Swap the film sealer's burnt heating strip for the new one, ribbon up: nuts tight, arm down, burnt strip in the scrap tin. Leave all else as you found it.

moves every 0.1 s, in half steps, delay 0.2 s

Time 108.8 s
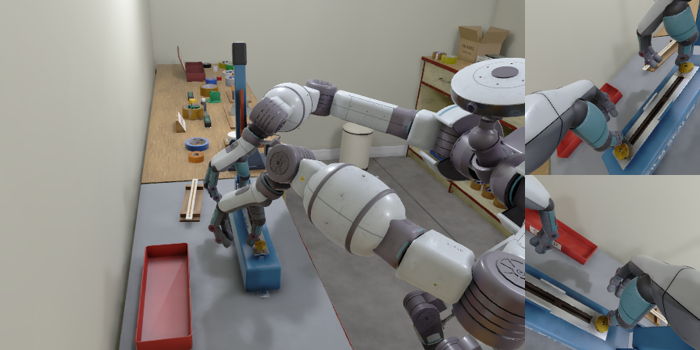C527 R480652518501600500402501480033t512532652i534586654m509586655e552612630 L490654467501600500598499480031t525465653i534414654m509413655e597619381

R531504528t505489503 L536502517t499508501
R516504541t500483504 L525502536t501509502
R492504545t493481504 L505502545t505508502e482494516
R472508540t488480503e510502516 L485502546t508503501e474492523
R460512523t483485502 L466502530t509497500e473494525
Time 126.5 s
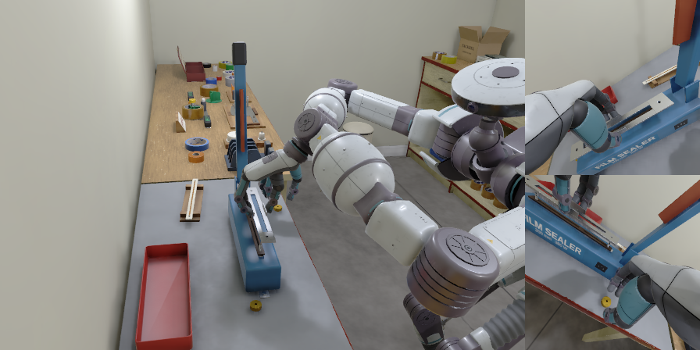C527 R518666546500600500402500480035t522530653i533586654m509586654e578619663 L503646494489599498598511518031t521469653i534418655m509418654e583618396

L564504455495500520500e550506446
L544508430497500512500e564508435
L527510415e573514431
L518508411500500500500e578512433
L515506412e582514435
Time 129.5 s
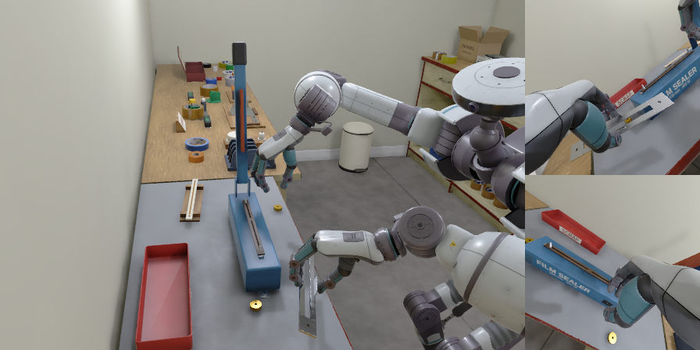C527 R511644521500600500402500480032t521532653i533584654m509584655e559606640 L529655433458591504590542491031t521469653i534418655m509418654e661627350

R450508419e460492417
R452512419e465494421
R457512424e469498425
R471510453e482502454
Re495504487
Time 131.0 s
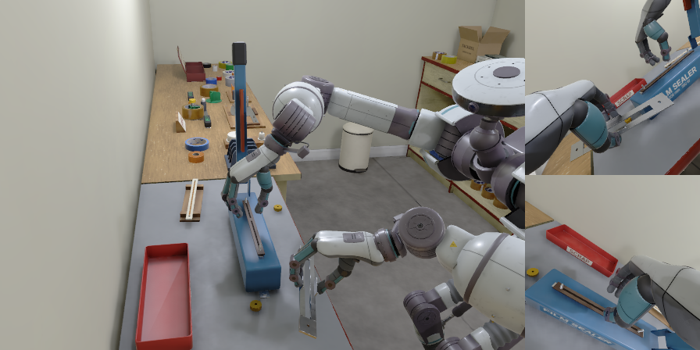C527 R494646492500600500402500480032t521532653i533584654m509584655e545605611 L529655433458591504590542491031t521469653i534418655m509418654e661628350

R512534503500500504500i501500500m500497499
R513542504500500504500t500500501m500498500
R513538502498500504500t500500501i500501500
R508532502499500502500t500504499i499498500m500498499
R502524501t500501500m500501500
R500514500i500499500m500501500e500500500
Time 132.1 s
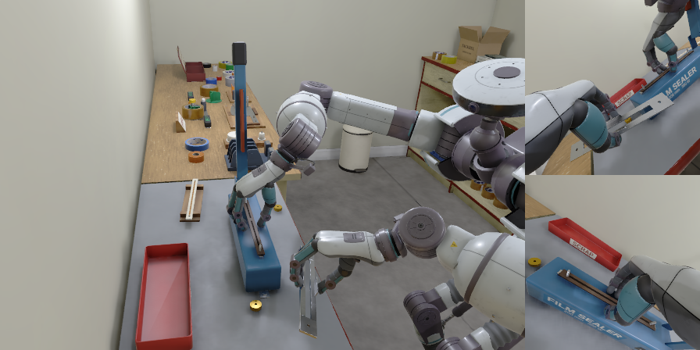C527 R497657492497600499402497480026t521536653i533582654m509582654e545610613 L529655433458591504590542491031t521469653i534418655m509418654e661628350

Rt500504500i500493500
Rt500505500i500491500m500495500
Rt500505500i500496500m500495500
Rt500506500i500501500m500495500 L498500499
Rt500503499i500499499m500499499
Rt500506498i499496499m500498498
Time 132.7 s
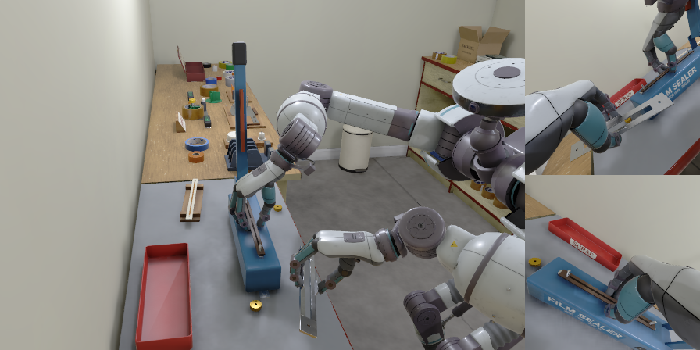C527 R497657492497600499402497480017t521538654i534576655m509576655e545610613 L529655433458591504590542491031t521469653i534418655m509418654e661628350

Rt501510497i499494499m500496498
Rt501510497
Rt501510497m499495498
hold
Ri499495498
R497504501
R497502501
R498498499
R500494500
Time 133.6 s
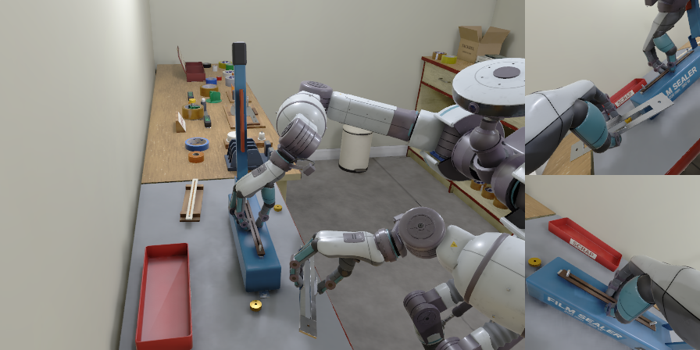C527 R497657492497600499402497480013t521540653i533574654m508575654e545610613 L529655433458591504590542491031t521469653i534418655m509418654e661628350

R500488500
R500484500
hold
hold
hold
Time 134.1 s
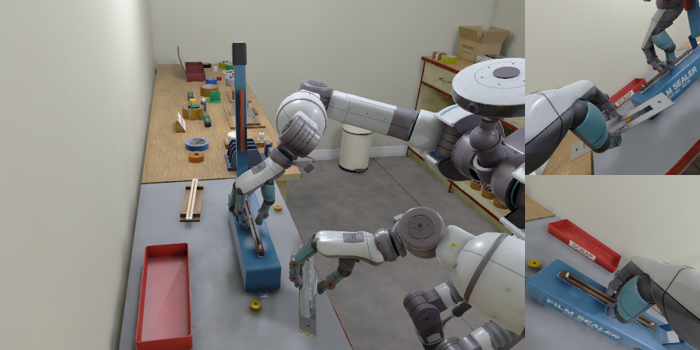C527 R497654492497600499402497480013t521541653i533574654m508575654e545609613 L529655433458591504590542491031t521469653i534418655m509418654e661628350

hold
hold
R501498503
hold
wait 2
R500496500
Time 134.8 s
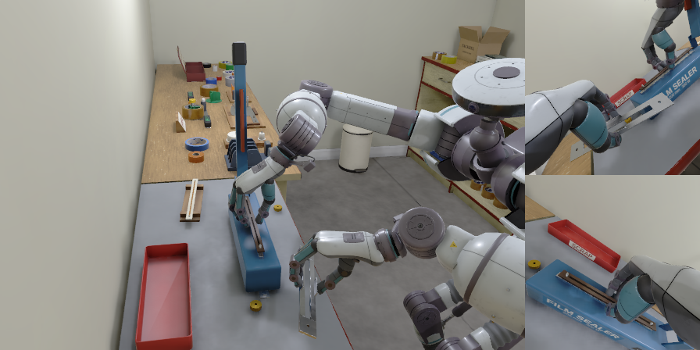C527 R497654492497600499402497480013t521541653i533574654m508575654e545609613 L529655433458591504590542491031t521469653i534418655m509418654e661628350

R500494500
R500490500
R500486500
R500482500
R499482502
R500480500
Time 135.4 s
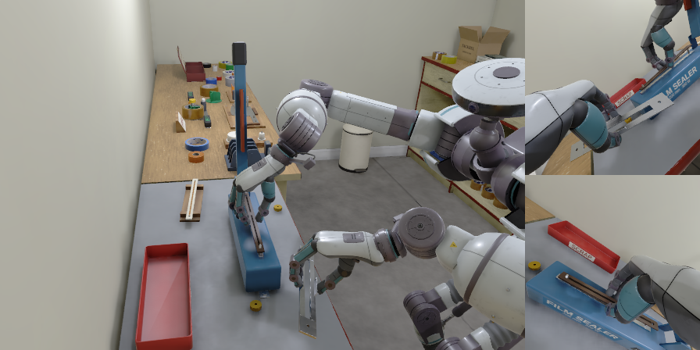C527 R497652492497600499402497480013t521541653i533574654m508575654e545608613 L529655433458591504590542491031t521469653i534418655m509418654e661628350

R500480500e503482499
R500486500t499493503i501503502m501502502e503486499
Ri501504502m501503502
Rt500500501i500501501m500500501
Rt500499500i500501500m500501500
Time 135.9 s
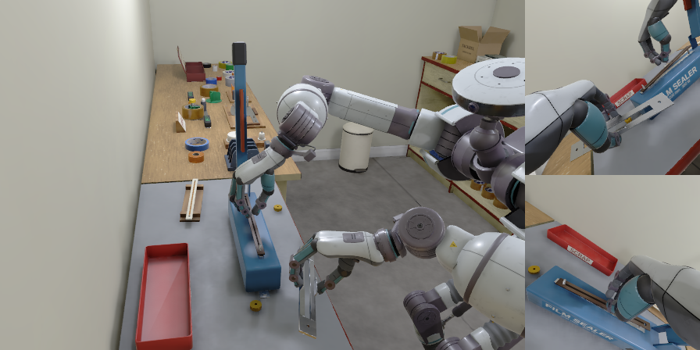C527 R497648493497600499402497480000t522550650i532570653m508570652e546605613 L529655433458591504590542491031t521469653i534418655m509418654e661627350

Rt500497500i500502500m500503500
Rt500492501i501506500m500506501
Rt500490501i501508501m500509501
Ri500507500
Rt500495500i500504500
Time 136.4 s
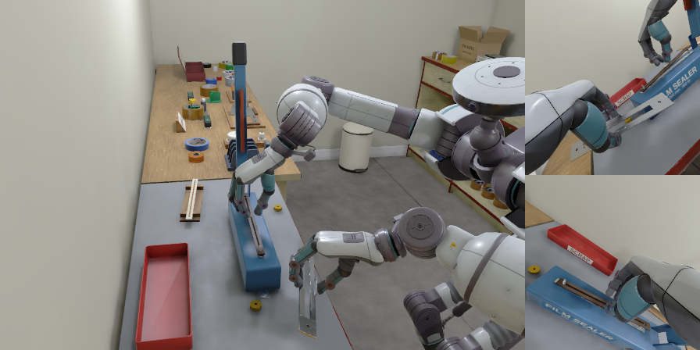C527 R497647493497600499402497480013t521542653i533575654m509575654e546605613 L529655433458591504590542491031t521469653i534418655m509418654e661627350

hold
hold
hold
hold
R490494497500500496500
R482490496501500494500
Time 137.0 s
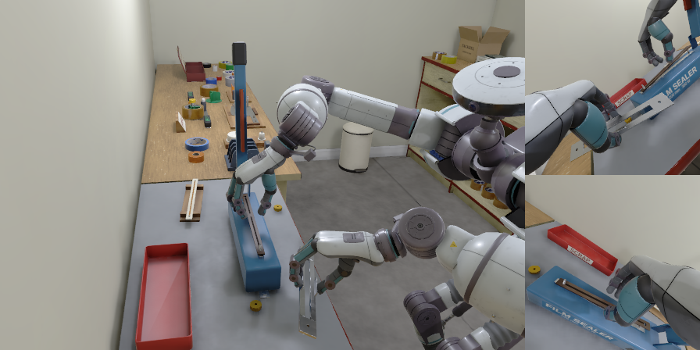C527 R497647493497600499402497480028t521534653i534582655m509582655e546605613 L529655433458591504590542491031t521469653i534418655m509418654e661627350

R484492497
R494498499501500498500
hold
R502500501
R503504499t500499500i500501500m500501500
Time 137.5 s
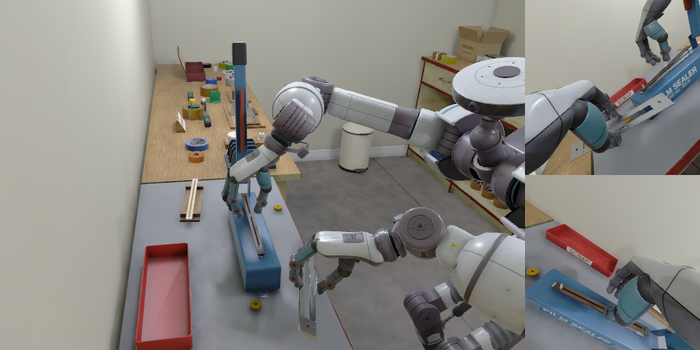C527 R494646492500600500402500480028t521534653i534582655m509582655e545605611 L529655433458591504590542491031t521469653i534418655m509418654e661627350

R510520498510498507500
R519536498517498510500
R516536499514498509500
R506528501505500503500e498500495
R499518502
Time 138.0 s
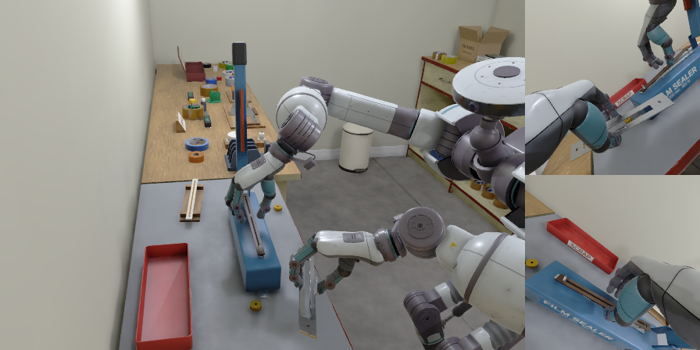C527 R497651492495600507402497479030t521533653i534583655m509583655e544605609 L529655433458591504590542491031t521469653i534418655m509418654e661627350

R499508502
hold
hold
Rt500502500i500498500m500498500
Rt500506500i500495500m500494500
Rt500509500i500492500 Lt501483496i499509497m500509496
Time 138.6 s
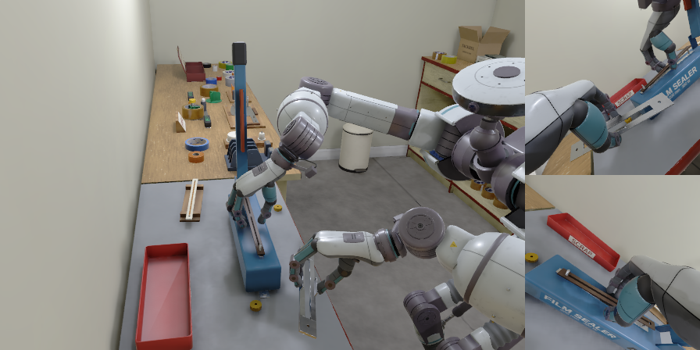C527 R497654492495600508402497479030t521533653i534583655m509583655e544605609 L529655433458591504590542491031t521469653i534418655m509418654e661627350

Rt500505500i500495500m500494500
Rt500504500i500494500m500494500
Rt500501499i500499499m500499499
Rt501507498i499497499m500498498
Rt501512497i499496499m500497498
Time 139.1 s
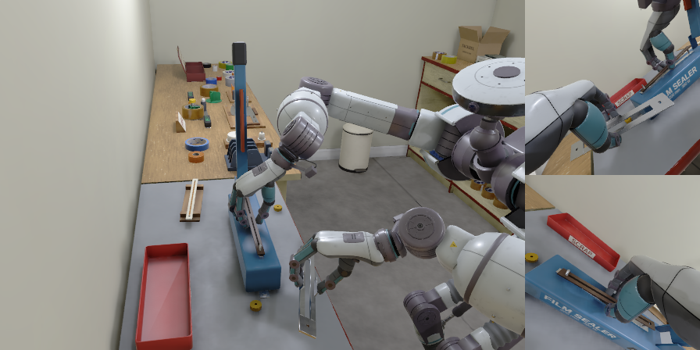C527 R497654492495600508402497479015t521539654i534575655m509575655e544605609 L529655433458591504590542491030t521469653i534418654m509418654e661627350

Rt501512497i499495499m500496498
Ri499494498m500495498
Ri499493498m499494498
R501498498
R501496498t501511497i499494498
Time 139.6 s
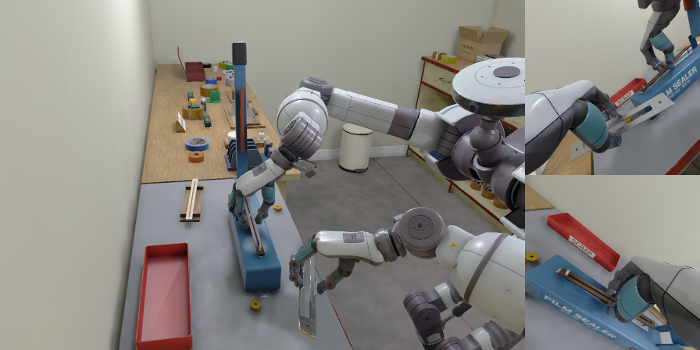C527 R497654492495600508402497479013t521542653i534575655m509576654e544605609 L529655433458591504590542491030t521469653i534418654m509418654e661627350

R501492498
R500488500
R500486500
R500484500
R500482500
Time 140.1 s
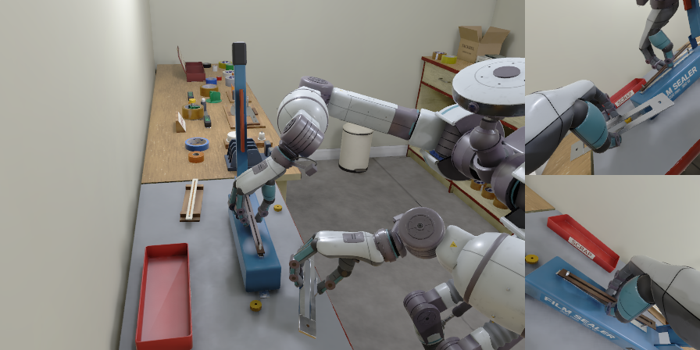C527 R497653492495600508402497479013t521541653i533575655m509575654e544605609 L529655433458591504590542491030t521469653i534418654m509418654e661627350

R500480500498500499500
R499480502491500496500
R497482505485502490500
R497490505486502491500
hold
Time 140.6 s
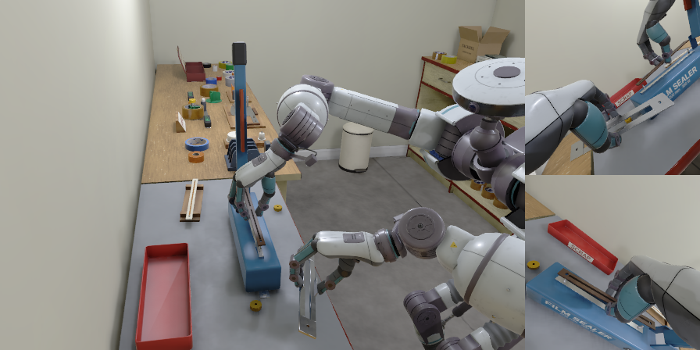C527 R497648492497600504402498479013t521541653i533575655m509575654e545604610 L529655433458591504590542491030t521469653i534418654m509418654e661627350

R500500500
hold
R498498495499500502500
R478498472498502514500e493496477
R457496446496506527500e488492456
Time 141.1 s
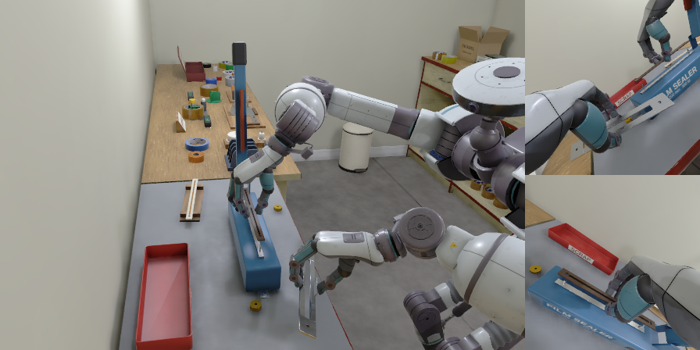C527 R497647492500600500402500480013t521541653i533575655m509575654e545605612 L529655433458591504590542491030t521469653i534418654m509418654e661627350

R445496429497506530500e483494439
R441498423497506525500e480500426
R438500422498506519500e480506417
R435500422498506513500e482504412
R435498422498506508500e486504409
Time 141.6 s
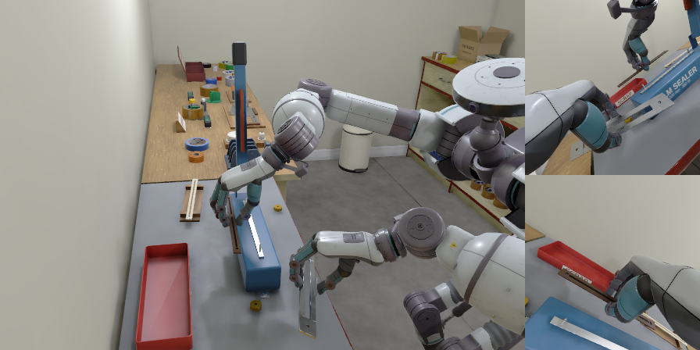C527 R484646476480598497403480484013t521541653i533575655m509575654e542604599 L529655433458591504590542491030t521469653i534418654m509418654e661628350

R435502422498506504500e489502402
R433508422499506497500
R432514423499506493500
R433530426500506487500
R434534429501506485500
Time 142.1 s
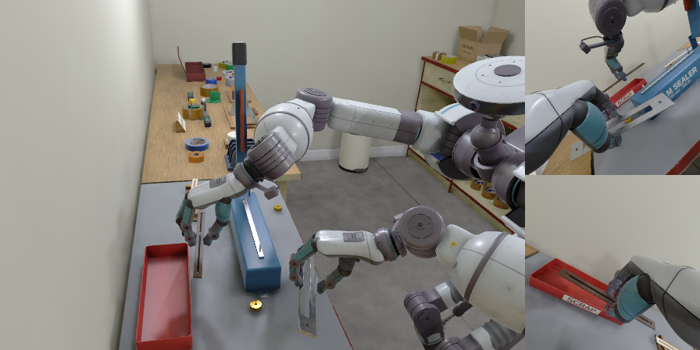C527 R467647455480598498403479490013t521541653i533575654m509575654e539605574 L529655433458591504590542491030t521469653i534418654m509418654e661627351

R444540440501506480500
R453540449501504480500
R462534460499504484500
R480520477500502491500
R494506495
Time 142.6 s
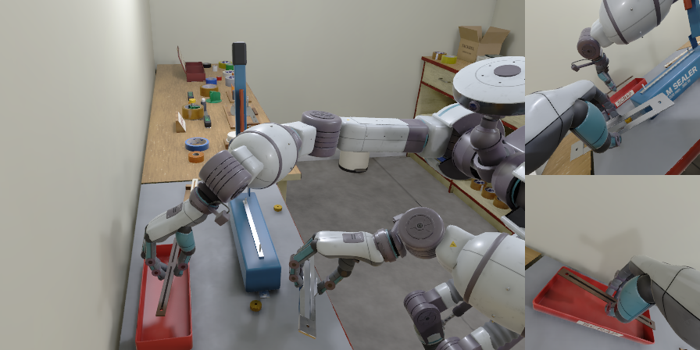C527 R453657439498600500400498494013t521541653i533575654m509575654e542613541 L529655433458591504590542491030t521469653i534418654m509418654e661627350

hold
hold
R498500499499500502500
R499502497t500511497m500495498
R503524508e491506518
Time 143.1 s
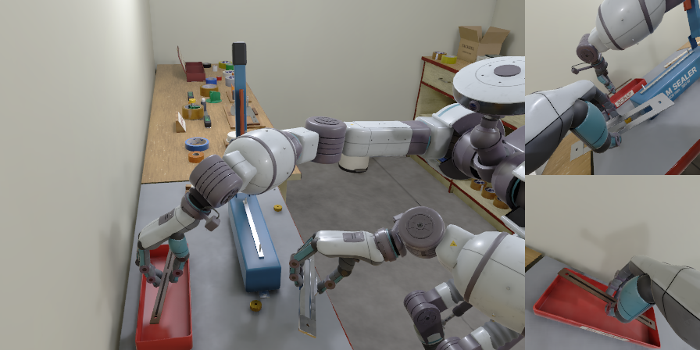C527 R451658437500600500400500495013t521541653i533575654m509575654e544614534 L529655433458591504590542491030t521469653i534418654m509418654e661627351

R504556520e485520535
R502568519
R500554509t500510497
R502536501t500504499i500498499m500498499
R503522499t501500500i500501500m500501500
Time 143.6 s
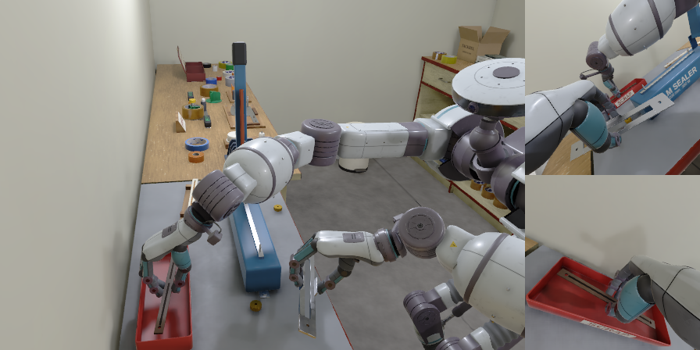C527 R451669440500600500400500495013t521541653i533575654m509575654e542618539 L529655433458591504590542491030t521469653i534418654m509418654e661628350

R500510500t500499500
R499504502i500501500
R499496502t500499500i500501500m500501500
R500492500t500498500i500502500m500502500
R500474500t500497500i500503500m500503500
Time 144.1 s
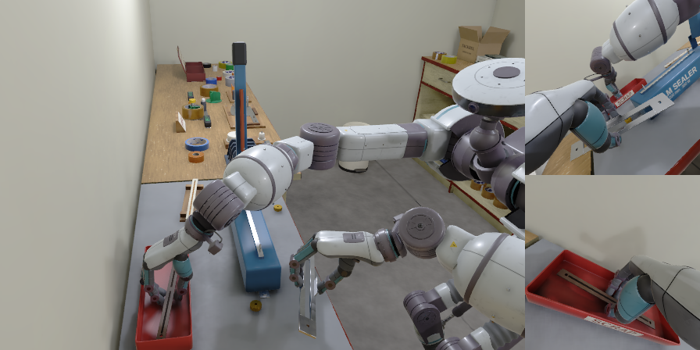C527 R452673440500600500400500495017t521539653i534576654m509577655e542622539 L529655433458591504590542491030t521469653i534418654m509418654e661628350

R501454498t500499500i500501500m500500499
R510430503500498500500t500497500i500503500m500503500e501460507
R524414505501498503500t501494500i500506500m500506500e499450521
R547412509500498504500t501491500i500509500m500509500e495448547
R572428512499496506500e490458566 Lt502482496i499508498m499508497
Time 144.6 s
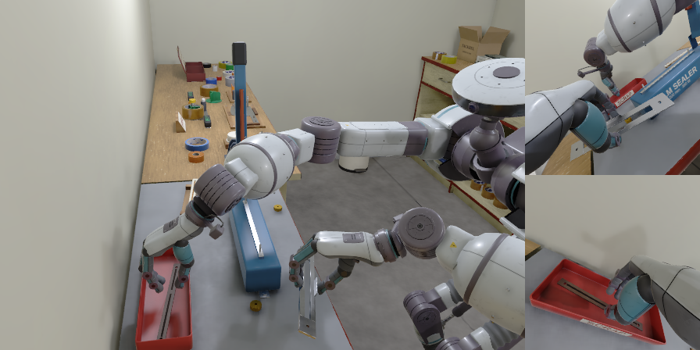C527 R452664440500600500400500495022t521537653i534579654m509579654e542617540 L529655433458591504590542491030t521469653i534418654m509418654e661628350

R585444523499496506500t500496500e490462577
R589456531499498506500e493470581
R592468539500500504500e496472578
R593484547501500503500e498480579
R593492551e500486575
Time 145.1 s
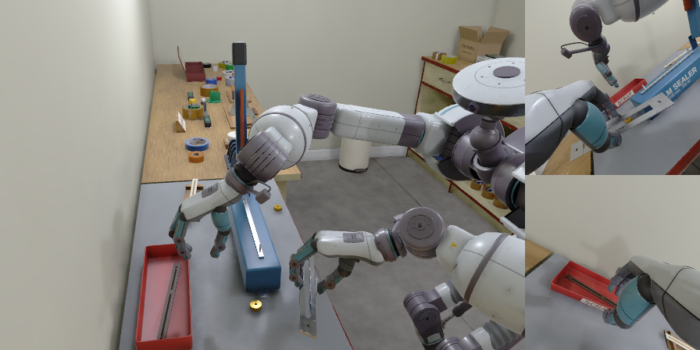C527 R473645446492600499401491492039t521528653i534588655m509588654e540605558 L529655433458591504590542491030t521469653i534418654m509418654e661627350

R592498553502500501500e501492572
R592492553e504490566
R592494553502500501500e506490563
R592494553e507490559
R592496553502500501500e508490553
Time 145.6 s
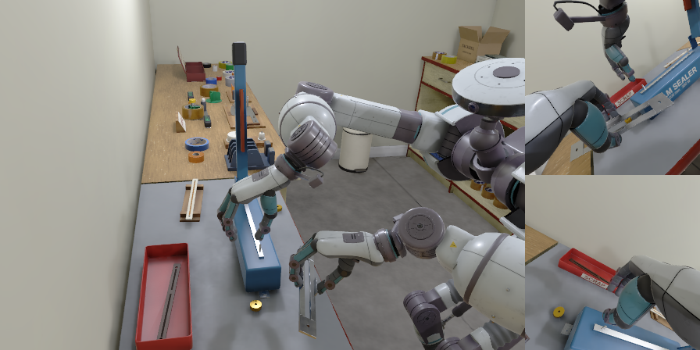C527 R495643459488599499401488492039t521528653i534588655m509588654e539601578 L529655433458591504590542491030t521469653i534418654m509418654e661628350

R588498557502500501500e510490558
R583496564501498503500e513490561
R568498577501496503500e517496572
R547500591501496503500e522502593
R521502601499494502500e531510608
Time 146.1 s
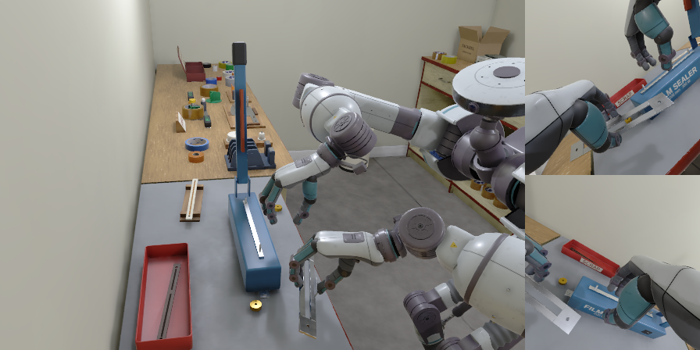C527 R518641475484599498402484492039t521528653i534588655m509588654e542599594 L529655433458591504590542491030t521469653i534418654m509418654e661627350

R501504605499492502500e539516614
R495502575501494503500
R497502534
hold
hold
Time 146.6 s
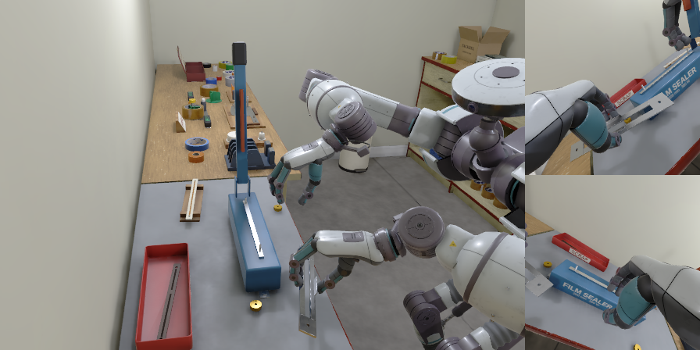C527 R523641500479598496403479486039t521528653i534588655m509588654e549601621 L529655434458591504590542491030t521469653i534418654m509418654e661628350

R499500497
hold
hold
R499498502
hold
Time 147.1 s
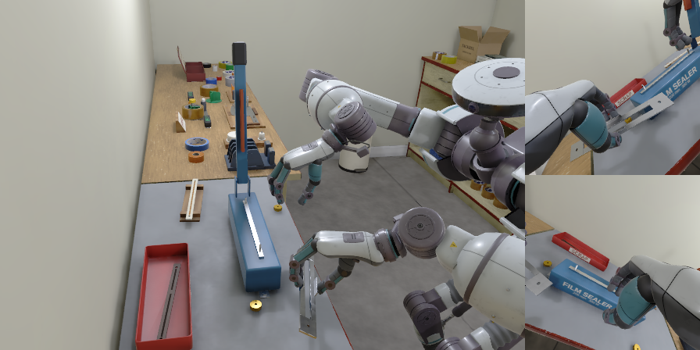C527 R523641500480598497403480486039t521528653i534588655m509588654e550601621 L529655433458591504590542491030t521469653i534418654m509418654e661628350

hold
R495502544499496502500
R489502588498494504500e548524603
R487504611497492505500e567526620
R489504612499492506500e574528615
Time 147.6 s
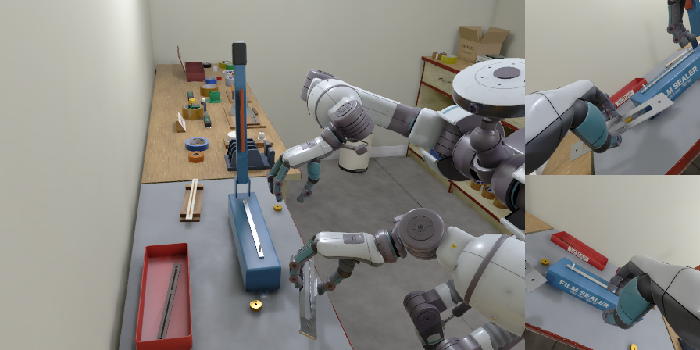C527 R521641505479598497404479484039t521528653i534588655m509588654e551602625 L529655432458591504590542492031t521469653i534418654m509418654e661628350

R489504606499492506500e581534614
R487504602497492505500e589534607
R486502604497492505500e595532598
R487504607499492506500e601532595
R484502608499492506500e604532585
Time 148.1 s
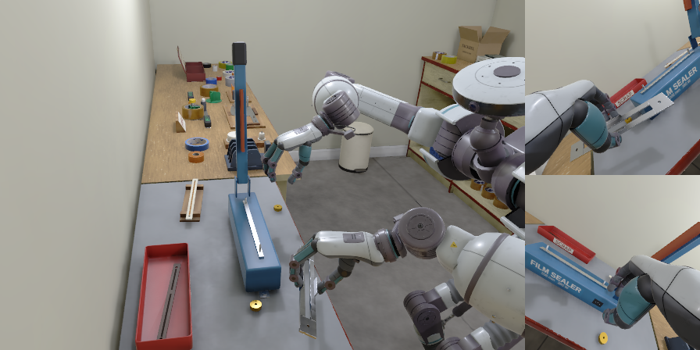C527 R517642534474596493406473478039t521528653i534588655m509588654e571610656 L529655433458591504590542491031t521469653i534418654m509418654e661627350

R480502606497492505500e604530574
R480502603498492504500e602528564
R478500602498492504500e597524553
R473500602498492504500e590522543
R465500601499494502500e575516533
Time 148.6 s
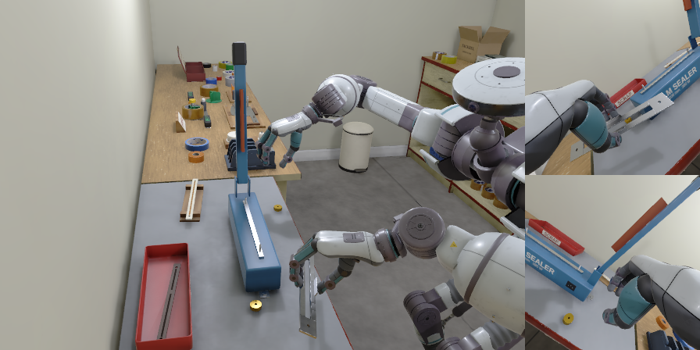C527 R512643562470595490410468471039t521528653i534588655m509588654e599619678 L529655433458591504590542491031t521469653i534418654m509418654e661627350

R448502586501496498500
R427502565502498496500
R408502534502500492500
R396502508503502490500
R392504489505504489500e406480455
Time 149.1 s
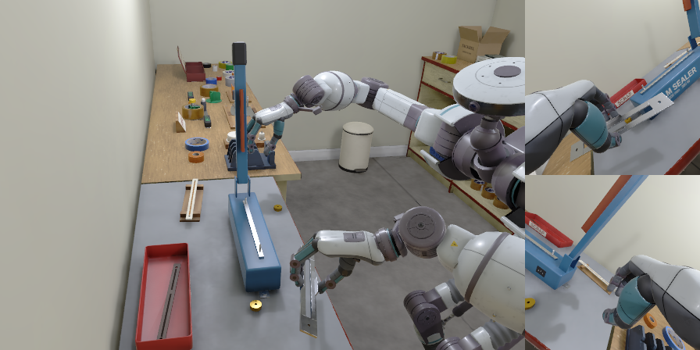C527 R497643584472595489411469466039t521528653i534588655m509588654e612622685 L529655433458591504590542491031t521469653i534418654m509418654e661627350

R393504482505506489500e403476447
R394500480505506489500e406478442
R396502481505506489500e407482436
R396504477505510489500e409480430
R396512472506514487500e409484421
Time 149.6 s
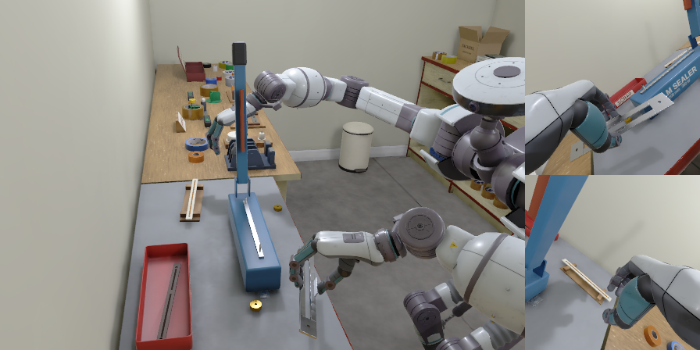C527 R469643581483598493407481469039t521528653i534588655m509588654e589618672 L529655433458591504590542491031t521469653i534418654m509418654e661627350

R398520467505520485500e409484412
R404528461505526485500e410484401
R426540447506526487500e424492408
R452550433504522491500e439498420
R487564425504514495500e460510445
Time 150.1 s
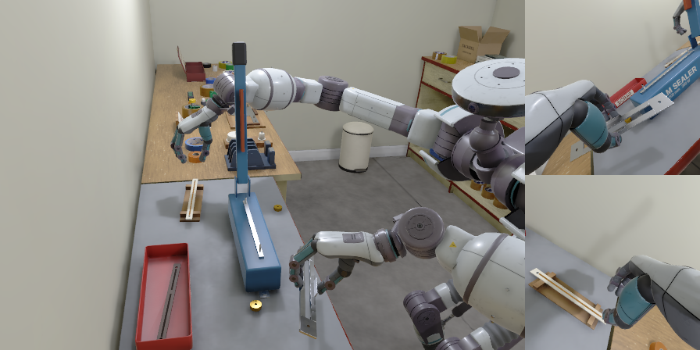C527 R443648573497600498401496484039t521528653i534588655m509588654e565613649 L529655433458591504590542491031t521469653i534418654m509418654e661628350

R512556424e477514469
R517536450e489510486
R509512482
hold
hold
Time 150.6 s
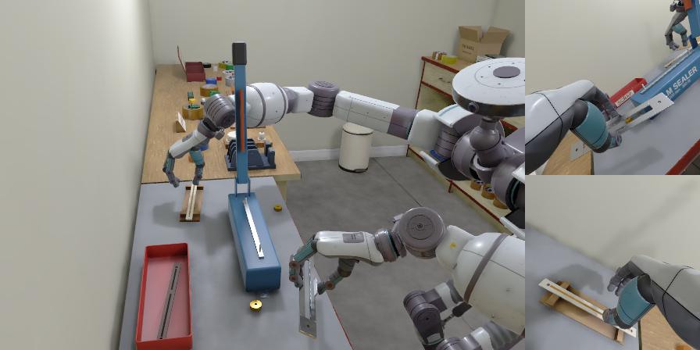C527 R442661557500600500400500492040t521528653i534588655m509588654e555615636 L529655433458591504590542491031t521469653i534418654m509418654e661627350

hold
hold
hold
R501500498
hold
hold
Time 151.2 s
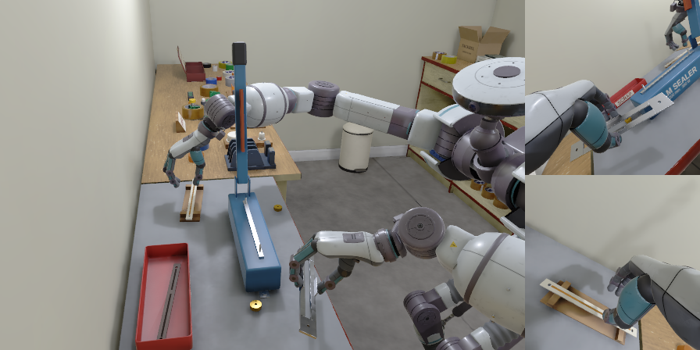C527 R442661557500600500400500492040t521528653i534588655m509588654e555615636 L529655433458591504590542491031t521469653i534418654m509418654e661627350

hold
R512522497499500502500
R523546493499500506500
R520550492
R506534492t500503500i500499500m500499500
R499518493t500507500i500495500m500495500
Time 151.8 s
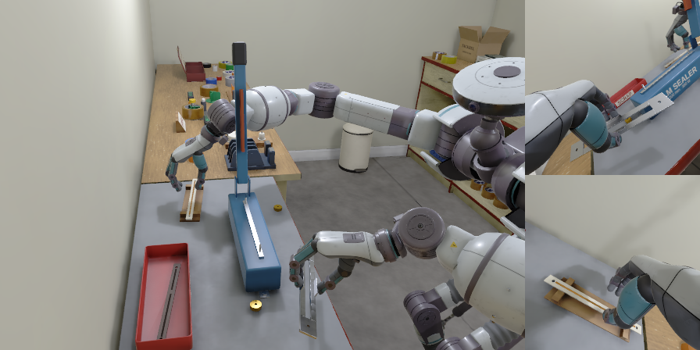C527 R444664556499600500400499492040t521528653i534588655m509588654e557617639 L529655433458591504590542491031t521469653i534418654m509418654e661627350

R501512494t500510500i500492500m500492500
Rt500511500i500490500m500490500
Rt500510500i500489500m500490500
Rt500502500i500498500m500499500
Rt500505498i499498499m500498499
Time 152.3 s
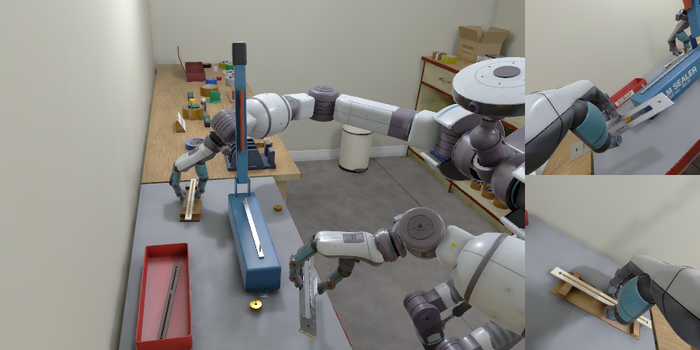C527 R445671554497600500400497492022t522537653i534580655m509580654e556620639 L529655433458591504590542491031t521469653i534418654m509418654e661627350

Rt501510496i499497498m500496498
Rt501510497i499495499
Ri500495499m499495498
hold
R500496500i499494498m500494498
